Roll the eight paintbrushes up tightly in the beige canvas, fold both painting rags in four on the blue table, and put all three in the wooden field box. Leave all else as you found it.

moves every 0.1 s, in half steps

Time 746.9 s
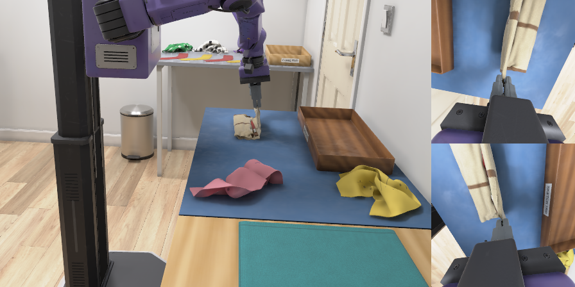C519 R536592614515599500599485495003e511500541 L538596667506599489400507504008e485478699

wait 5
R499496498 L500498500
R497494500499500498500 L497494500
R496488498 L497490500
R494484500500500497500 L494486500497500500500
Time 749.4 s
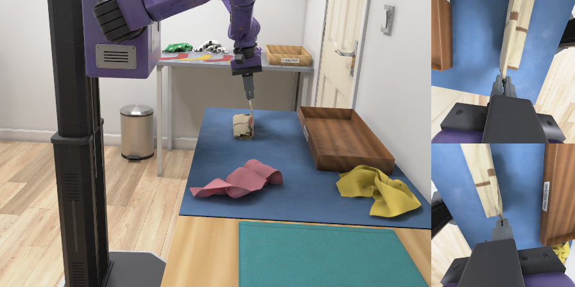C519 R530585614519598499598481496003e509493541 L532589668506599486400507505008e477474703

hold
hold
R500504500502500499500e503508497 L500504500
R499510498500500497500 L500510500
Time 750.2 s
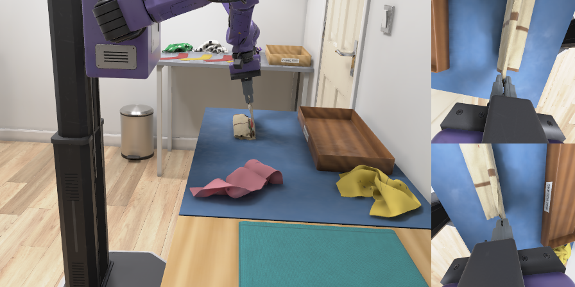C519 R530590614521598499598479495003e509495542 L532594668506599484400507505008e480477703

R484534500499500496500 L490534501e512520508
R483530499500500494500 L490530501497500500500
R482528500e502510509 L487526501497500500500
R480526501500500494500e502508509 L487522501497500500500
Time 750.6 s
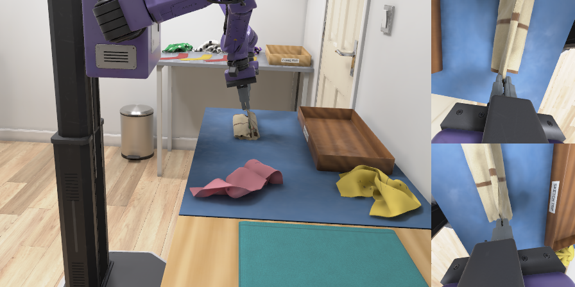C519 R527595614523597499597477496003e509496544 L530599668506598483400507505008e482480705

R477522501499500493500 L484518500
R473518500499500490500 L482516500
R472516501499500487500 L477514501
R469518501500500484500 L476512503
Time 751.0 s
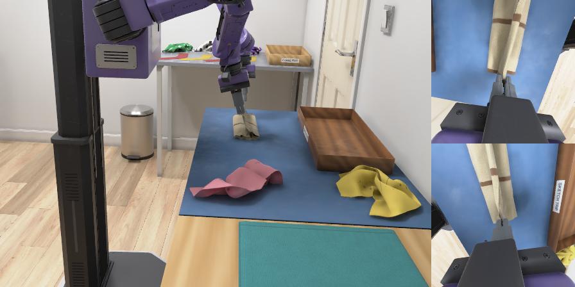C519 R523599615528596499596472496003e509496547 L528602668506598482400507505008e482481705

R472520501500500484500 L477514501
R474520501498500486500 L482514500
R482518500499500490500 L487514501
R490512501499500493500 L492510499
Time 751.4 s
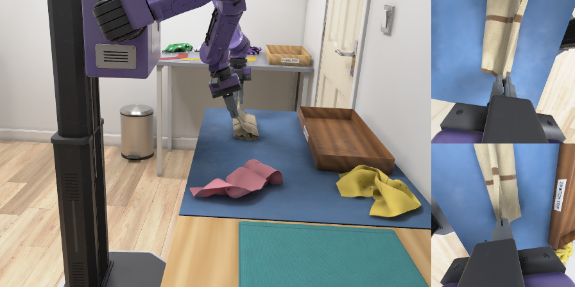C519 R519602615535594499593465496003e507495553 L524604668506598482400507505008e483480704

R494508500
L497502500
hold
R500500500
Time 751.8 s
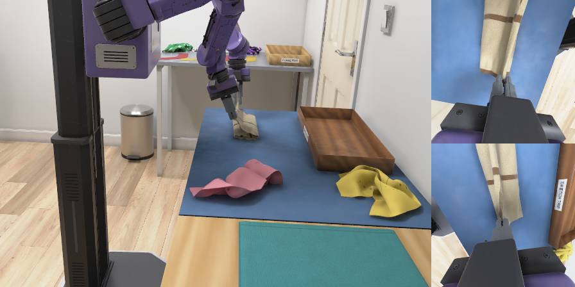C519 R518603615538593498593462496003e507495555 L524605668506598482400507505008e483481704

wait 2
R500496500 L500498500
R500494500 L500494500
R500488500 L500488500
R499482498 L500484500
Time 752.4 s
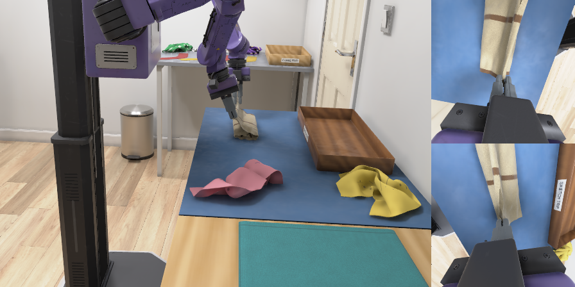C519 R518602615537593499593462496003e507494554 L524605668506598482400507505008e483480704

R499476498500500503500e500492484 L497480500
R499474498 L497476500
R500472500501500504500 L497474500
R500472500500500503500 L496474498
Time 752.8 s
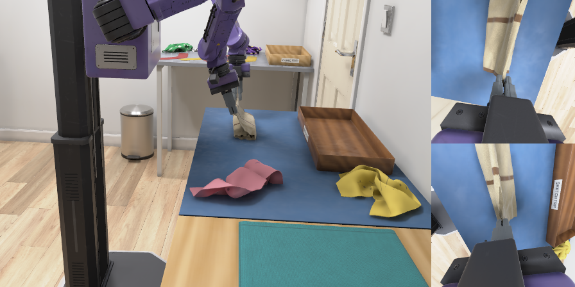C519 R518598615536593499593464496003e507492552 L523601668506598482400507505008e479478705

R500470500500500503500 L494474500
R498470501 L493474501498500501500
R496470501 L493470501
R492470499 L490470501
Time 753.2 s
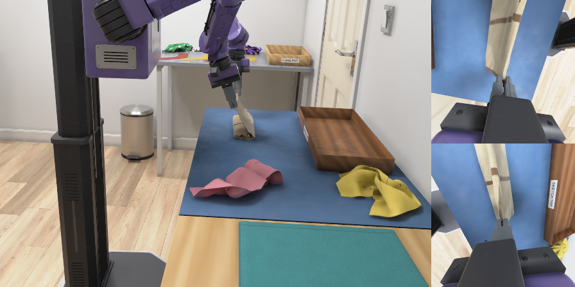C519 R518593615535594499594465496003e506489550 L522596668506598482400507505008e475476706

R489470499 L487472501500500503500
R484472500e495486491 L484474500498500504500
R484480500e498490494 L484480500
R482488500 L484488500
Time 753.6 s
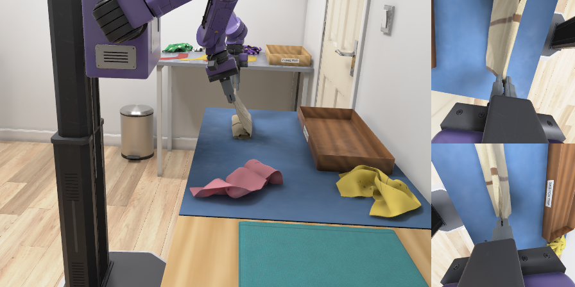C519 R515588615535594499594465496003e505487549 L520592668505598481400506505008e471474708

R482498500 L483498502
R482506500 L483504502500500503500
R480512501 L482510500
R479518500 L482514500
